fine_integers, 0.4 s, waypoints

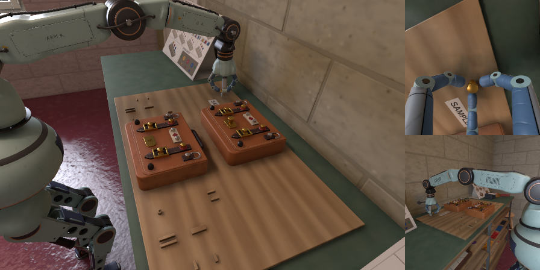R 675 -175 20, 3 -1 -100, 32 -95 2, 30, tips 0 -23 132, 20 11 132, -20 11 132. Base. Camera 22 -775 503, 52 57 -63, 75 -66 3
67525,-17550,2031,30879,5002,452,2953,0,-2273,13234,1970,1102,13228,-1998,1137,13244,0,0,0

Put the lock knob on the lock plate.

67519,-17559,2043,30880,5000,453,1842,0,-1773,13234,1413,819,13236,-1441,854,13251,-7,-4,0
